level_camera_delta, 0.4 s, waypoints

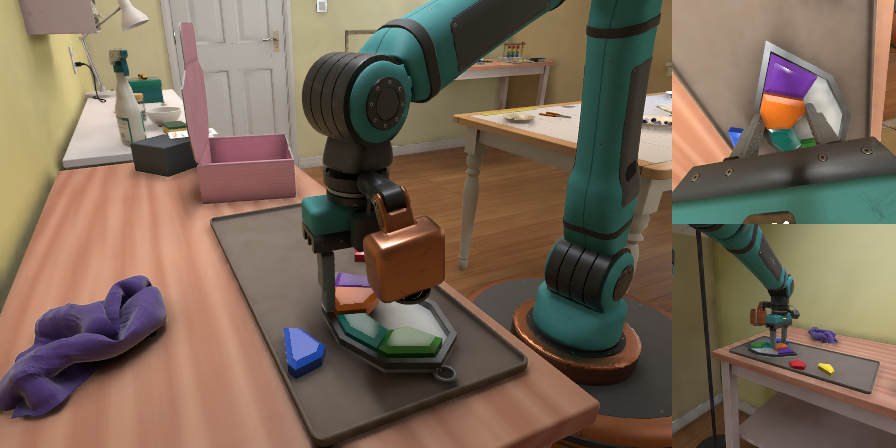R 20 291 458, 1 100 0, 95 0 32, 57. Camera 326, -1 40 91, 100 1 0

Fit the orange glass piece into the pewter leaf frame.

R499504500500500500494
